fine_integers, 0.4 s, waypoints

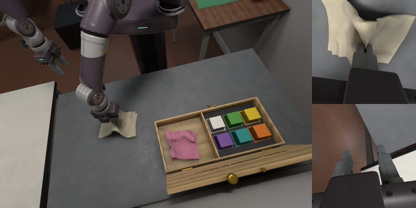R 312 -309 951, 0 0 -100, 100 6 0, 44. L 510 -32 855, -1 0 -100, 13 -99 0, 3. Base. Camera 732 252 1475, -45 -15 -88, -13 99 -10
31206,-30858,95135,-21571,-22812,-8,4440,50985,-3161,85506,-31342,-2016,111,265,0,0,0

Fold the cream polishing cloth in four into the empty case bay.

31168,-30842,95140,-21574,-22815,-12,4440,50985,-3161,93506,-31292,-2019,-31,489,5,11,-4
